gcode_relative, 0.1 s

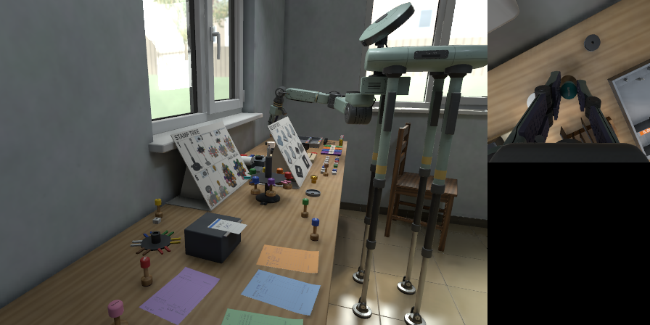R 767 -403 151, 24 -12 -96, -45 -89 0, 23. Base. Camera 260 1626 436, 32 -91 -25, -94 -33 0

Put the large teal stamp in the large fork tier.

G91 G1 X-2.3 Y6.1 Z12.1 A0.2 B0.0 C-1.0 S0.5
